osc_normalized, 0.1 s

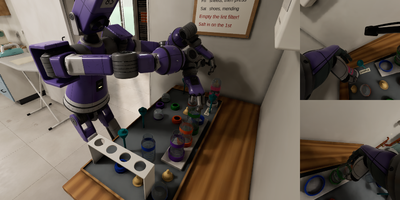R 571 94 1061, 0 1 -100, 70 -71 0, 38, tips 15 21 124, 24 74 126, 6 74 125, -10 43 55. L 527 314 1144, 0 0 -100, -98 -18 0, 54, tips 15 -12 124, 24 -81 126, 6 -81 126, -10 -40 66. Base. Camera 733 -527 1477, -47 71 -53, 84 54 -2

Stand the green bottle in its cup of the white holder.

[-0.001, 0.001, -0.032, 0.003, -0.004, 0.001, 0.52, 0.000, 0.000, 0.000, 0.000, 0.000, 0.000, 0.000, 0.000, 0.000, 0.000, 0.000, 0.000, 0.000, 0.000, 0.000, 0.000, 0.000, 0.000, -0.12, 0.000, 0.000, 0.000, 0.000, 0.000, 0.000, 0.000, 0.000, 0.000, 0.000, 0.000, 0.000, 0.000, 0.000, 0.000]
